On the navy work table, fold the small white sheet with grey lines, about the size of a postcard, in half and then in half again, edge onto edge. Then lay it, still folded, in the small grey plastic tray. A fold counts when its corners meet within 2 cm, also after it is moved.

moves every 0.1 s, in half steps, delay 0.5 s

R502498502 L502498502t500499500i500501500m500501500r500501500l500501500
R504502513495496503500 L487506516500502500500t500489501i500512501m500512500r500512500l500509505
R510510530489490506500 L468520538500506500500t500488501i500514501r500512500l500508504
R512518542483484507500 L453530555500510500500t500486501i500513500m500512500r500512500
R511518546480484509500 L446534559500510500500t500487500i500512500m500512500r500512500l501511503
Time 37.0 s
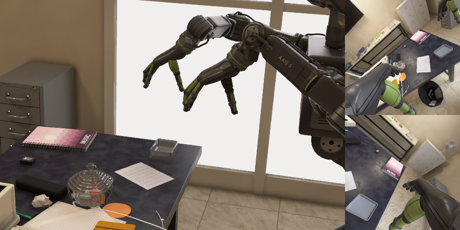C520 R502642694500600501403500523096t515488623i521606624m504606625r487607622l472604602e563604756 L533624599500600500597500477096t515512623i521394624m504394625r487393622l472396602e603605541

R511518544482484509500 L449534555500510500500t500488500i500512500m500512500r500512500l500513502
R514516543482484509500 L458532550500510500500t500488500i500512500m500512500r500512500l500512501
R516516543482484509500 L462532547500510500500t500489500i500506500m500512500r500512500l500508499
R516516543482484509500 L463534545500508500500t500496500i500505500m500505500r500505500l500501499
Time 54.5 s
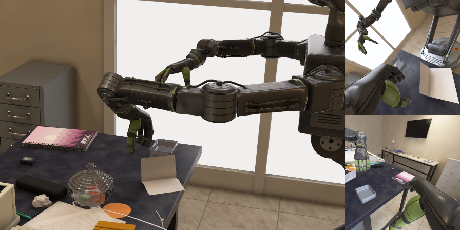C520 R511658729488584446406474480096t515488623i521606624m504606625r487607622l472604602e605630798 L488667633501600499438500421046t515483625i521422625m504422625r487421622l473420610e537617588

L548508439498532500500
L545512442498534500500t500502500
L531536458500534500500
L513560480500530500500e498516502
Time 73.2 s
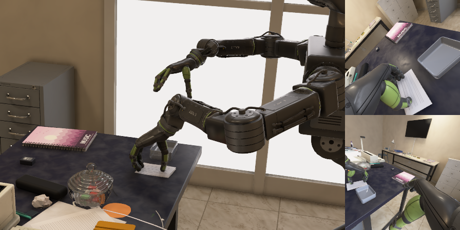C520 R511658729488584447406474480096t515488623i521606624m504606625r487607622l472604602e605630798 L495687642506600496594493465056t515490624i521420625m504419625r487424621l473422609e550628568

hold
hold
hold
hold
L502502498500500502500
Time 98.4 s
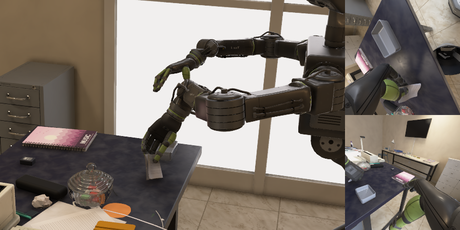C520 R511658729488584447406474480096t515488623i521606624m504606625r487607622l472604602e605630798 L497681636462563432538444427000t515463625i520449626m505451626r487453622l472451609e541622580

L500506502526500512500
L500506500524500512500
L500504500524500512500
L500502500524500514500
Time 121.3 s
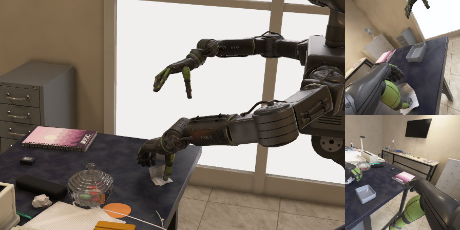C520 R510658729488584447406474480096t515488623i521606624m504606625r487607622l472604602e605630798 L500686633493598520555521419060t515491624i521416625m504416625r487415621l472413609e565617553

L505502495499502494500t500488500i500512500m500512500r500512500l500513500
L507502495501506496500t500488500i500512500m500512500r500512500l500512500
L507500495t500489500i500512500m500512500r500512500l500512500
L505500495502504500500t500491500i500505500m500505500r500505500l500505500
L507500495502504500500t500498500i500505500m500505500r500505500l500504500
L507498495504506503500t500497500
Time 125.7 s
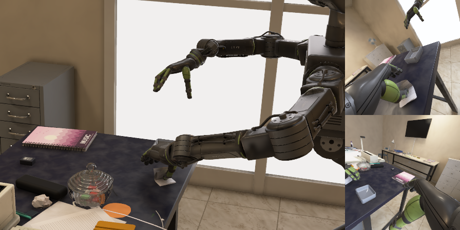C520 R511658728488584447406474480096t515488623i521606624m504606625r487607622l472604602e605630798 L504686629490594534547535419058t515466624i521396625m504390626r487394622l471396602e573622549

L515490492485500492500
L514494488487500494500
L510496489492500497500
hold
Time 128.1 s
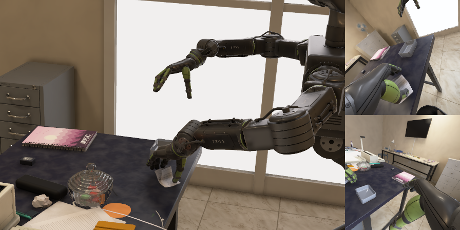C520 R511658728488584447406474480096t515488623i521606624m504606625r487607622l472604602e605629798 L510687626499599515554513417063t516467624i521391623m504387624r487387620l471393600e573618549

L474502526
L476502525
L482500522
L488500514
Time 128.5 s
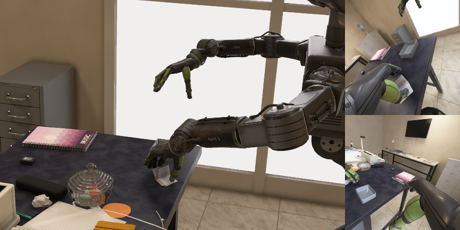C520 R511658728488584447406474480096t515488623i521606624m504606625r487607622l472604602e605630798 L507687629499599515554513417063t516467624i521390623m504387624r487387620l471393600e569618551

L493502509
hold
hold
hold
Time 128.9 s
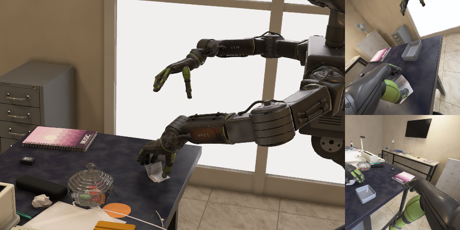C520 R511658729488584447406474480096t515488623i521606624m504606625r487607622l472604602e605630798 L502687635499599515554513417063t516467624i521390623m504387624r487387620l471393600e562618555

Li500501500m500513502r500508502l501507504
Li501509503m499514502r499513504l498511506
Li501507503m499514502r499513503l498511506
Lm500513501r500513502l500510504
Li500499500m500513500r501512501
L502500500i500502500m500513499r501510501
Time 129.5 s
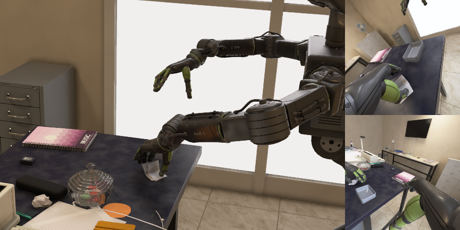C520 R511658729488584447406474480096t515488623i521606624m504606625r487607622l472604602e605630798 L501687636499599515554513417063t516466624i521390623m504388624r487387620l471393601e561618556

Lm500510499r500507500l501504501
Li500499500m500506499r500505499l501505501
Li500495498r500504499
Lr500504499l501503500
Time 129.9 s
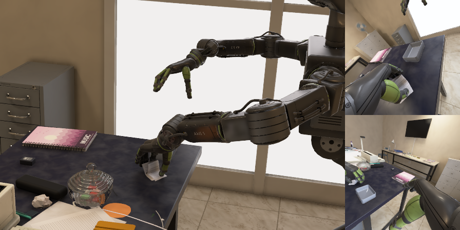C520 R511658729488584447406474480096t515488623i521606624m504606625r487607622l472604602e605630798 L501687636499599515554513417049t516466624i522399626m504407627r487405624l470407608e561618556

Lr500504499l501503500
Lr500503498
Ll500502500
hold
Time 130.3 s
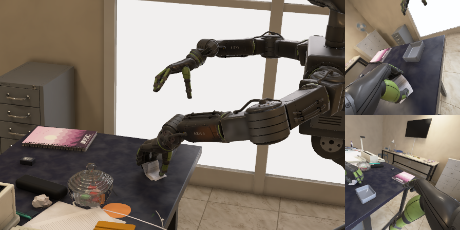C520 R511658729488584447406474480096t515488623i521606624m504606625r487607622l472604602e605630798 L500687636499599515554513417041t516467624i522403627m504419626r487415623l472413609e561618557

L504502499506498503500
L505502497515496506500
L507502495523494510500
L507502493524492512500
L505502493521492511500
hold
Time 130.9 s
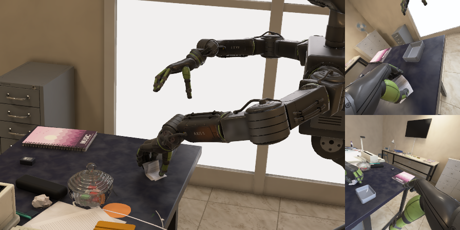C520 R511658729488584447406474480096t515488623i521606624m504606625r487607622l472604602e605630798 L500687636498599516554515417040t516466624i522403627m504419625r487419621l472417609e562618556

hold
hold
Li500494498m500508500r500508501l500510501
Li500503501m499506502r498506502l499512501
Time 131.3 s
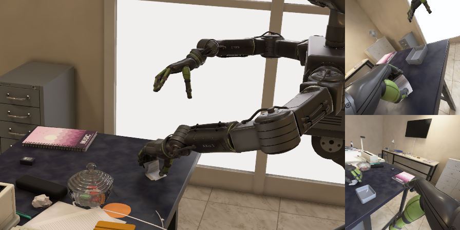C520 R511658728488584447406474480096t515488623i521606624m504606625r487607622l472604602e605630798 L501687635489594531557532424039t516465623i522403627m504419625r487419621l472417609e568622552

Li501513503m500506502r499506502l499512500
Li501513502m500507501r500507501l500512499
Li501514502m500508500r501509500l501510499
Li500514500m500509499r501509499
Li499514500m500509499r501510499
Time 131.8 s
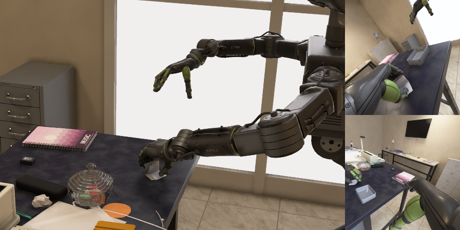C520 R511658728488584447406474480096t515488623i521606624m504606625r487607622l472604602e605630798 L501687635489594532557533425035t516464623i521404627m503425627r486425623l472427610e568622552

Lt499503501i499513499m501509498r501508499
Li499510499
hold
Li500504499m500504499
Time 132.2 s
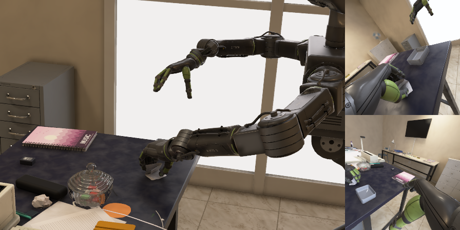C520 R511658728488584447406474480096t515488623i521606624m504606625r487607622l472604602e605630798 L501687635489594532557533425023t516464623i523421629m503432627r487434623l472438609e568622552

hold
Li500496500m500506499r500504500l500504500
Li500509498m500507499
hold
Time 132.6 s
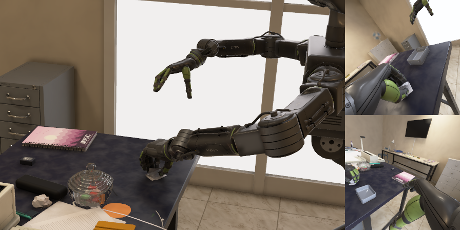C520 R511658729488584447406474480096t515488623i521606624m504606625r487607622l472604602e605630798 L501687635488594532557533425013t516465624i521436628m504439626r488441622l472439609e568622552

hold
hold
hold
hold
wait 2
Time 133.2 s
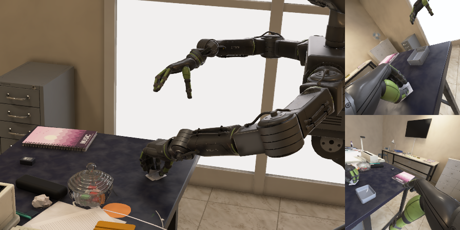C520 R511658729488584447406474480096t515488623i521606624m504606625r487607622l472604602e605630798 L501687635488594533557533425008t516466624i522443627m504443626r488445622l472443609e568622552

hold
L502506500495500495500
L502510502486498488500
L499512504480498483500
L499514504479496481500
L500514500482496483500
L502514498489498490500
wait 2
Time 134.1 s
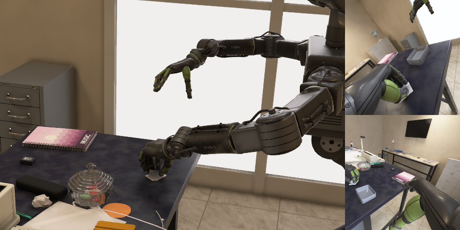C520 R511658728488584447406474480096t515488623i521606624m504606625r487607622l472604602e605630798 L500687635493596527559526423008t516466624i522443626m504443627r488445622l472443609e564619554

L507516495
hold
hold
L505518497
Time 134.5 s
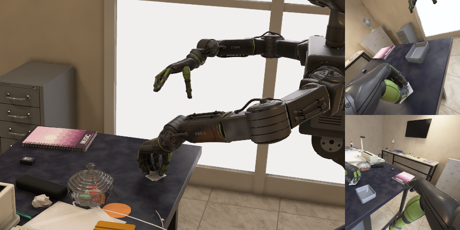C520 R511658729488584447406474480096t515488623i521606624m504606625r487607622l472604602e605630798 L500687636501598518562513423007t516467624i522445626m504444626r488445622l472443609e561617557

hold
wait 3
L507518497496500501500
L509518497489498506500
L509518497484498512500
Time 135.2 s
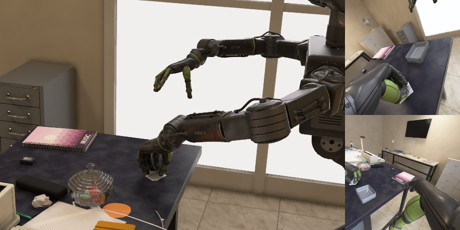C520 R511658729488584447406474480096t515488623i521606624m504606625r487607622l472604602e605630798 L500687636501598518562513423007t516467624i522445626m504444625r488445622l472443609e561617557

L508518499484498514500
L507516497486498512500
hold
hold
L503516494
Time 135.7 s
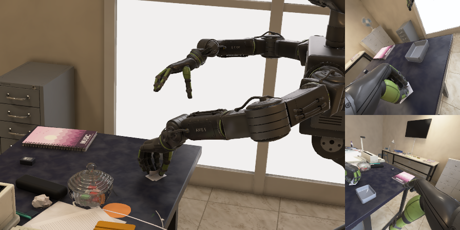C520 R511658729488584447406474480096t515488623i521606624m504606625r487607622l472604602e605630798 L500687636495599512562512422007t515466624i522445626m504444626r488445622l472443609e561616557

hold
hold
L501506494510500498500
L502510490520500499500
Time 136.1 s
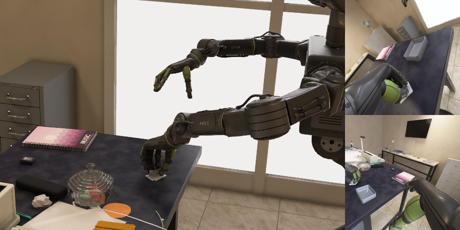C520 R511658729488584447406474480096t515488623i521606624m504606625r487607622l472604602e605630798 L501687637489599506562512422007t515466624i521445626m504444626r488445622l472443609e561615557

L504510488524500502500
L505510491522502503500
L503510492514500504500
L503510496506500503500
L502510498
hold
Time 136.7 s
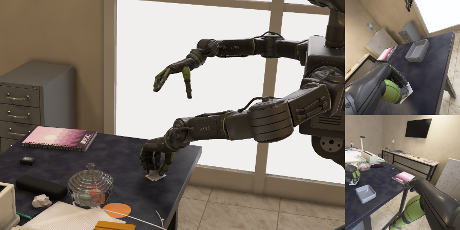C520 R511658729488584447406474480096t515488623i521606624m504606625r487607622l472604602e605630798 L501687636489598518562521424007t515466624i522444626m504444626r488445622l472443609e564617554

hold
Li499494500m500494499r500494499l500493500
Lr501494499l499489502
Li499494500m501494499r501494499l499488501
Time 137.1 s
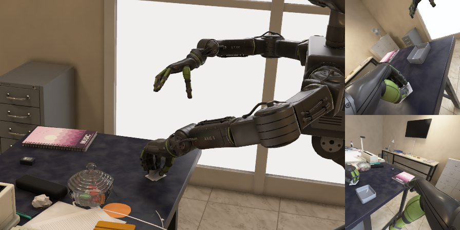C520 R511658728488584447406474480096t515488623i521606624m504606625r487607622l472604602e605630798 L501687636486596524561528425007t516465624i522444626m504444626r488445622l472443609e566618553

Li500494500m501494499r500492500l500488500
Li500494500m500493500r500492501l501488500
Li500494500m500492501r499491501l501488499
Li500494499m500491501r499491501
Li500494499m500491500r499491500
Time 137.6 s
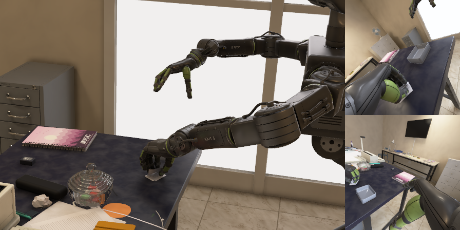C520 R511658729488584447406474480096t515488623i521606624m504606625r487607622l472604602e605630798 L501687635486596524561528425010t516464623i521439626m504439625r488440621l472434610e566618553

Li500492500m500491500r500491500
Li500491500r500493500
hold
hold
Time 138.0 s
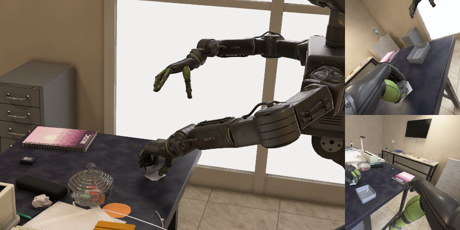C520 R511658729488584447406474480096t515488623i521606624m504606625r487607622l472604602e605630798 L501687635486596524561528425017t516463623i521432626m504431625r488430622l472419610e566618553

L502504498
L502502498
L502498500498500498500
L502496500497500495500
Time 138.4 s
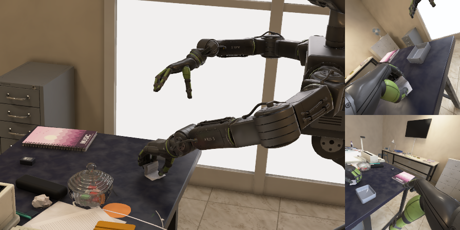C520 R511658729488584447406474480096t515488623i521606624m504606625r487607622l472604602e605630798 L500687635486596524561527425027t516463623i521422626m504421625r488420622l472417609e566618553

L502492502491498495500
L501488504485492492500
L501484508481488491500
L496482512477486492500
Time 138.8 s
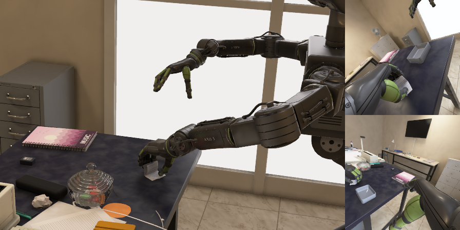C520 R511658729488584447406474480096t515488623i521606624m504606625r487607622l472604602e605630798 L500687635487596524561527425028t516463623i521420625m504420625r488419622l472417609e566618553

L492482511479486493500
L493486509483488493500
L497492506491494495500
L500496502
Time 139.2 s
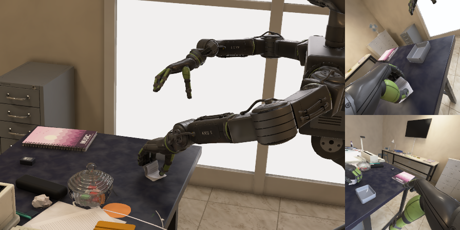C520 R510658728488584447406474480096t515488623i521606624m504606625r487607622l472604602e605630798 L501686636492598516565517426032t515467624i521420625m504420625r488419622l472417609e563615555

hold
hold
L495498503491498491500e481484519
L491498507483494479500
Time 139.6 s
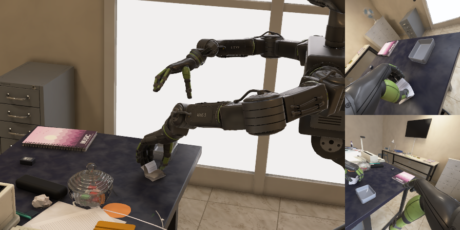C520 R511658729488584447406474480096t515488623i521606624m504606625r487607622l472604602e605630798 L499683637496600501572504430032t515467624i521420625m504420625r488419622l472417609e558612559

L486496510480494475500
L486496510482494475500
L487496508482494475500
L489496506480494475500
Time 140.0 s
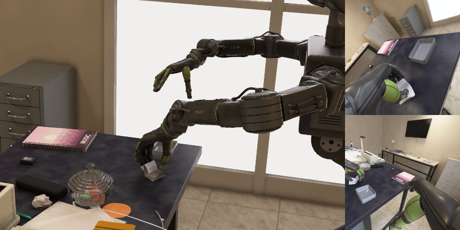C520 R511658728488584447406474480096t515488623i521606624m504606625r487607622l472604602e605630798 L499683637498600500572502430032t515467624i521420625m504420625r488419622l472417609e556611561

L489498506480496475500
L489498508483496477500
L493498505490496486500e480490539
hold
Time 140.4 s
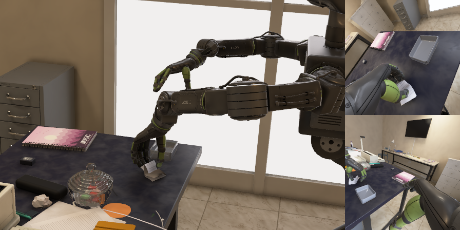C520 R510658729488584447406474480096t515488623i521606624m504606625r487607622l472604602e605630798 L497683639517598487573478435032t515467624i521420625m504420625r488419622l472417609e547607572

L502496498
L502496498500500500500
hold
hold
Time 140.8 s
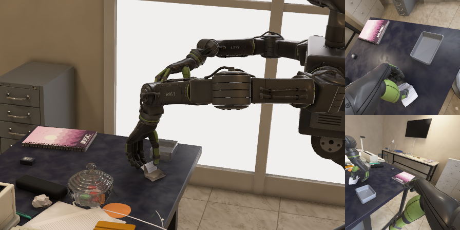C520 R511658729488584447406474480096t515488623i521606624m504606625r487607622l472604602e605630798 L495683640535590475569457442032t515467624i521420625m504420625r488419622l472417609e541606582

L502500500
hold
hold
hold
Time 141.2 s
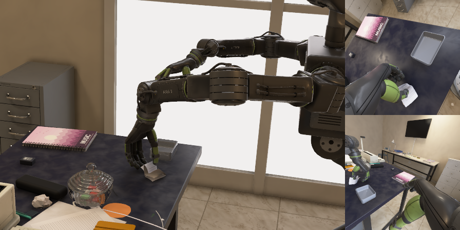C520 R511658729488584447406474480096t515488623i521606624m504606625r487607622l472604602e605630798 L495683640536590475569456442032t515467624i521420625m504420625r488419622l472417609e541605583

hold
Lt500497500i500505500m500505500r500505500l500505500
hold
Li500505500m500505500r500505500l500505500
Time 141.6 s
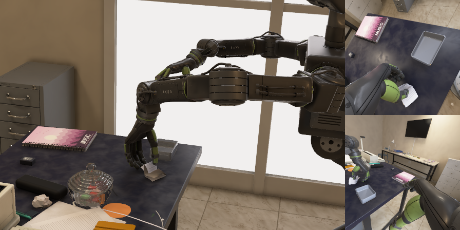C520 R511658729488584447406474480096t515488623i521606624m504606625r487607622l472604602e605630798 L495683640536590475569456442032t515467624i521420625m504420625r488419622l472417609e541605583

Lt500497500i500505500m500505500r500506500l500505500
Li500505500m500505500r500506500l500505500
Lt500497500i500505500m500505500r500506499l500505500
Lt500497500i500505500m500505500r500506500l500505500
Lt500497500i500505500m500505500r500506500l500505500
Lt500497500i500505500m500505500r500505500l500505500
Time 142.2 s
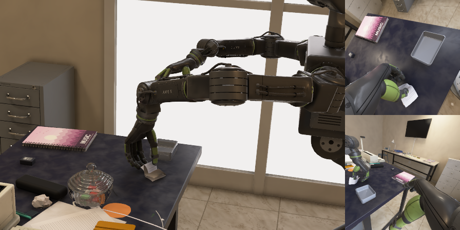C520 R511658729488584447406474480096t515488623i521606624m504606625r487607622l472604602e605630798 L495683640536590475569456442023t515464624i521426625m504426625r488425622l472424609e541605583

Lt500496500i500505500m500505500r500506500l500505500
Lt500495500i500505500m500505500r500506500l500505500
Lt500495500i500505500m500505500r500505500l500505500
Li500505500m500505500r500506500l501505500
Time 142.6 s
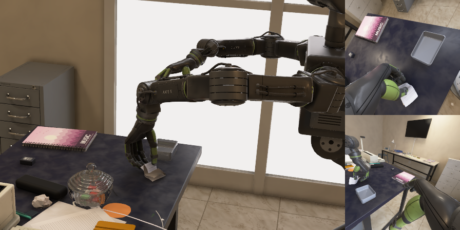C520 R511658729488584447406474480096t515488623i521606624m504606625r487607622l472604602e605630798 L495683640536590475569456442014t515461624i521432625m504432625r488432622l472429609e541605583

Lt500496500i500506500m500505500r500506500l501505500
Li500506500m500506500r500506500l500505500
Li500507500m500506500r500506500l500505500
Li500508499m500507499r500506500l500505500
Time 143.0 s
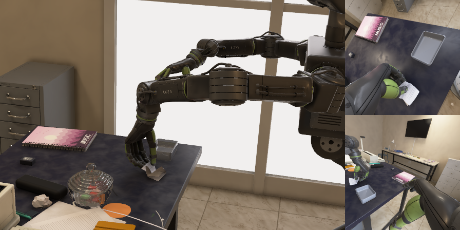C520 R511658729488584447406474480096t515488623i521606624m504606625r487607622l472604602e605630798 L495683640536590475569456442004t515457625i521438626m504438625r488440622l472436609e541605583

Li500509499m500507499r500506499l500505500
Li500509498m500507499l500505500
Lt500492498i500505499m500503499l500505500
Lt501484495i499507497m500504497
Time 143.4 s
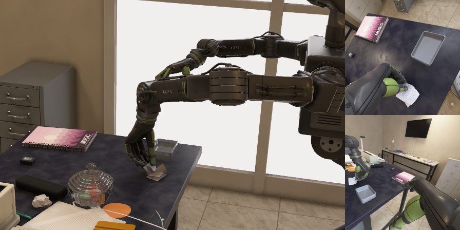C520 R511658729488584447406474480096t515488623i521606624m504606625r487607622l472604602e605630798 L495683640536590475569456442000t515457626i521442626m504443626r488447622l472442609e541605583

Lt502477493i499511496m500505497
Lt502474490i499513495m500507496
hold
Lm501506497
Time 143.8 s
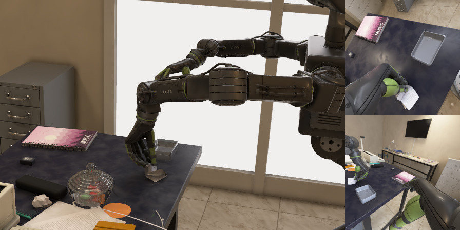C520 R511658729488584447406474480096t515488623i521606624m504606625r487607622l472604602e605630798 L495683640536590475569456442000t515461626i522447626m504448627r487453621l472448609e541605583

hold
Lt501474491
hold
hold
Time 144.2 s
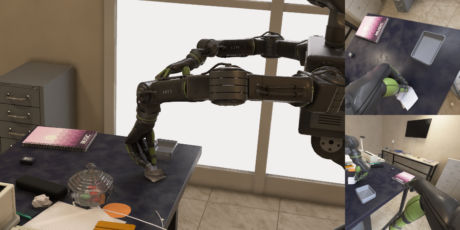C520 R511658729488584447406474480096t515488623i521606624m504606625r487607622l472604602e605630798 L495683640536590475569456442000t516460626i523448626m503449626r487453621l472451609e541605583

hold
hold
hold
hold
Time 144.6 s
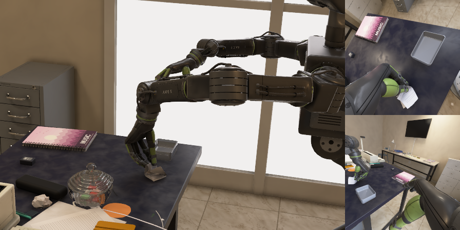C520 R511658729488584447406474480096t515488623i521606624m504606625r487607622l472604602e605630798 L495683640536590475569456442000t516460626i523448626m504449626r487453621l472451609e541605583

L498494502490502488500
L493492503479502477500
L490496511476502472500
L490502513478500472500
L490506511487500482500
L493510507499502496500
L495510503510502512500
